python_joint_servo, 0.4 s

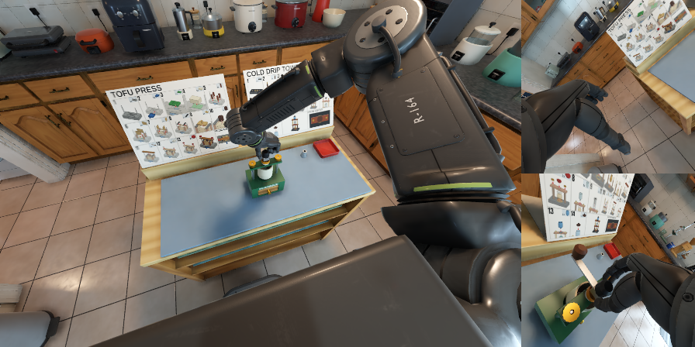R joints 112 18 -134 101 82 -81 147, 515 -160 1002, 0 0 -100, 39 -92 0, 35, tips 12 15 105, 20 63 105, 5 63 105, -8 33 55, -18 32 50. L joints 67 124 -59 121 106 -57 1, 326 489 1186, 0 0 -100, -100 0 0, 81, tips 13 10 103, 18 -89 104, 3 -89 105, -11 -90 102, -24 -88 86. Torso joints 804. Base. Head -17 54. Camera 122 -19 1464, 56 -17 -81, -29 -96 0
right.servo_j([1.947, 0.315, -2.342, 1.768, 1.438, -1.406, 2.564])
right.gripper.move(0.035)
right.move_thumb(0.012, 0.015, 0.105)
right.move_index(0.020, 0.063, 0.105)
right.move_middle(0.005, 0.063, 0.105)
right.move_ring(-0.008, 0.033, 0.055)
right.move_little(-0.018, 0.032, 0.050)
left.servo_j([1.176, 2.166, -1.026, 2.118, 1.852, -0.990, 0.025])
left.gripper.move(0.081)
left.move_thumb(0.013, 0.010, 0.103)
left.move_index(0.018, -0.089, 0.104)
left.move_middle(0.003, -0.089, 0.105)
left.move_ring(-0.011, -0.090, 0.102)
left.move_little(-0.024, -0.088, 0.086)
torso.move(0.804)
base.move(0.000, 0.000, 0.000)
head.move(-0.299, 0.949)

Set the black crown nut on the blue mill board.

right.servo_j([1.985, 0.130, -2.485, 1.527, 1.887, -1.417, 2.766])
right.gripper.move(0.036)
left.servo_j([1.176, 2.168, -1.023, 2.121, 1.853, -0.991, 0.027])
